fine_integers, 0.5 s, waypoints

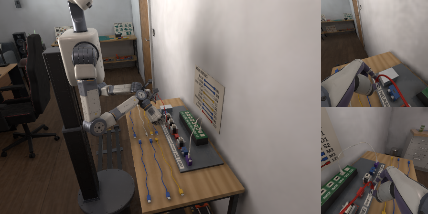R 457 -208 143, 57 5 -82, 9 -100 0, 1, tips 15 36 124, 16 60 126, 7 44 64, -10 42 56, -22 41 51. L 455 115 143, 57 -6 -82, -11 -99 0, 1, tips 15 -35 124, 16 -58 126, 6 -45 63, -10 -43 57, -22 -42 51. Base. Camera 209 -1267 850, 18 86 -48, 97 -22 -4
45749,-20750,14292,-29706,-1388,-9296,74,1500,3626,12446,1553,5955,12585,661,4445,6377,-971,4225,5622,-2180,4129,5103,45483,11503,14345,29628,-1572,9329,134,1467,-3506,12441,1565,-5813,12628,634,-4466,6306,-1003,-4267,5665,-2176,-4175,5115,0,0,0

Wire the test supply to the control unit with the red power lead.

45670,-20935,14295,-29674,-1380,-9303,0,1500,4426,12146,1662,5123,12256,656,4453,6379,-986,4165,5658,-2111,4047,5176,45402,11316,14418,29648,-1576,9348,0,1559,-4305,12226,1675,-4972,12381,630,-4473,6305,-1068,-4340,5594,-2138,-4173,5109,-5,4218,-10
